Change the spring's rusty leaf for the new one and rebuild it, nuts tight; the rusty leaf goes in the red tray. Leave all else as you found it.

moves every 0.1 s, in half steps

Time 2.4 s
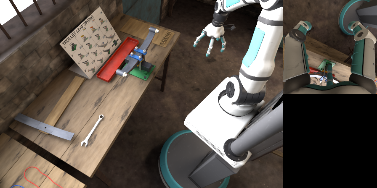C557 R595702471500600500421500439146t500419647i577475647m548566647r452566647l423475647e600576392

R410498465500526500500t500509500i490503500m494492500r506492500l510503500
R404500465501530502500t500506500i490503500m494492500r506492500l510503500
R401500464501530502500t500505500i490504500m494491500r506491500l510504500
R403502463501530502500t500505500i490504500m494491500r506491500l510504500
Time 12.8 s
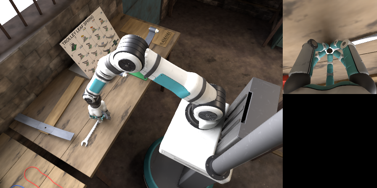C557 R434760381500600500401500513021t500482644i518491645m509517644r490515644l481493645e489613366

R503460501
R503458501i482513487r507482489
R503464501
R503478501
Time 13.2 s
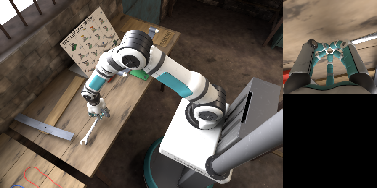C557 R434753381500600500401500513021t500482644i518491645m509516644r491515644l482494645e492607365

hold
hold
R499482504499502503500i482514487m493480488
R497464510499506503500
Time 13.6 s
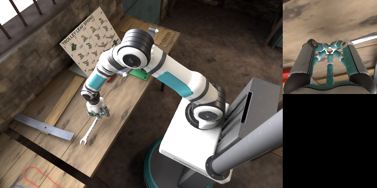C557 R434751381500600500401500513021t500482644i518491645m509516645r491515644l482494645e493606365

R489462525498520501500
R480470541496532501500i482515487r506481489
R477480550496538501500
R475486551498538501500
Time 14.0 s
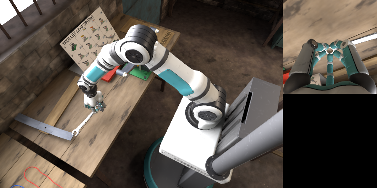C557 R430744389499600499406500534021t500482644i518491645m509517645r491515644l482494645e495605369

R475490551498538501500
R474492549496538501500i482516486m494479487r505481489
R477496550497540503500
R475496551499540503500
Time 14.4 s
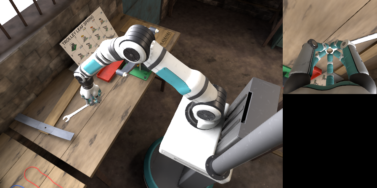C557 R424743400498600498420500560021t500482644i518491645m509517645r490515644l482494645e494610374

R475498551499538503500
R474498549499538503500
R477496550499538503500i482517486
R477496550499538503500
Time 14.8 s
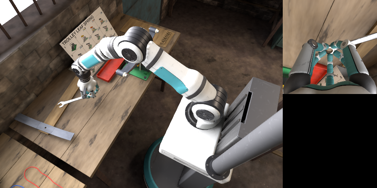C557 R418743411497600497441501581021t500482644i518491645m509517645r490515644l482494645e492616379

R475498551499538504500
R474500549499538504500
R476500548499540503500i483518485m495478487r505481489
R476502548499540503500
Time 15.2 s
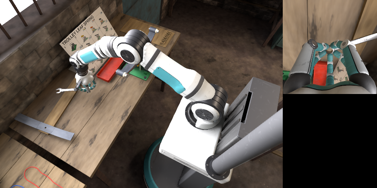C557 R412744422495600498468501595021t500482644i518492645m509517645r490515644l482494645e490623384

R474508549501538502500
R474514549501538504500
R478524546501534504500
R483534537501528504500i483519485m496478487r504480489
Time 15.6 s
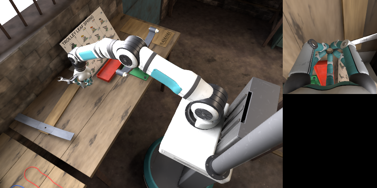C557 R406747432494600499496501600021t500482644i518492645m509517645r490515644l482494645e488635389

R491538522501518502500
R496532508
R501516502
hold
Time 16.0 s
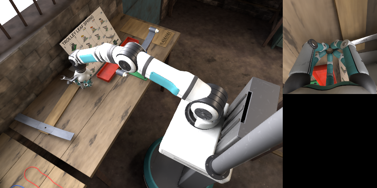C557 R404755435494600500504501600021t500482644i518492645m509517645r490514644l482494645e486643391

hold
Ri483520485m497477487l520508487
R502500499
R504508499
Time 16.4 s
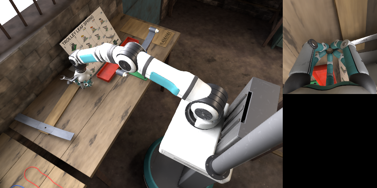C557 R404755435494600500504500600021t500482644i518492645m509517645r490514644l482494645e486643391

R504516499501502502500
R502520499
R502516499
R503508501i483521484m498476486r503480489
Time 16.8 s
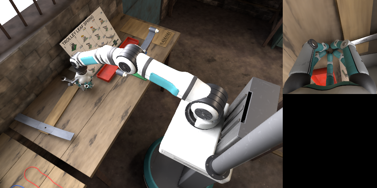C557 R404759435493600500505500600021t500482644i518492645m509517645r490514644l482494645e486646391

R503500501
hold
hold
Rt500508496i484514488m495483490r506487492l515506491
Rt500503499i495505497m499494497r501495498l506502497
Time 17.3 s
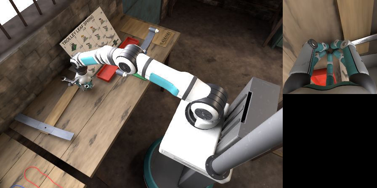C557 R404759435493600500505500600021t500481644i518492645m509517644r490515644l481494645e486646391

Rt500499500i501500500m501500500r499500500l499500500
Rm501501500r499500500
Ri502500500r499500500
Rt500499500i502500500m501501500r499500500l500500499
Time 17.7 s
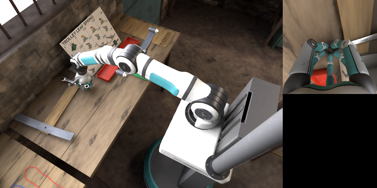C557 R404759435493600500505500600024t500480644i519491645m510518644r489516645l480493645e486646391

Rt500497499i504499500m502503500r498502499l498499499
Rt500491501i510498501m507507501r494507500l492497500
Rt500486501i515497501m511511501r491511501l488496501
Rt500490502i511499501m509508502r493509502l490497502
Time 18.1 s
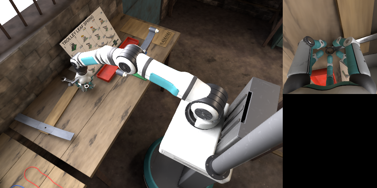C557 R404759435493600500505500600044t500469645i529489646m517525645r483524645l472490645e486646391

Ri506500501
Rt500499501r498502501
Rr499501501
Rr499501501
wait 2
R502496499
R502492499
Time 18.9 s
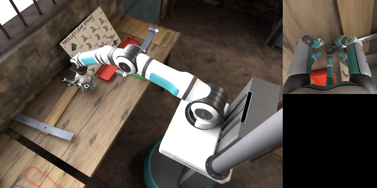C557 R404759435493600500505500600052t500466646i533489647m520528646r480528647l468489646e486646391

hold
R504494501
hold
hold
